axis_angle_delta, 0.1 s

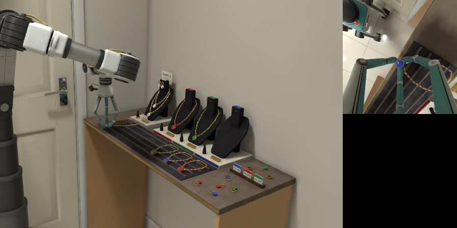R 490 -44 47, 2 0 -100, 99 -11 2, 17, tips 0 -15 197, 12 7 199, -13 8 199. Base. Camera -541 -1544 722, 66 68 -32, 72 -69 4

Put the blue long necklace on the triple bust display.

position: 1.1 -4.6 1.9; rotation: -0.09 -0.99 -0.10 5.2; gripper: 0.2; thumb: 0.0 1.6 -0.5; index: -2.1 -1.2 -1.0; middle: 2.2 -1.3 -1.0
base: 0.0 0.0 0.0
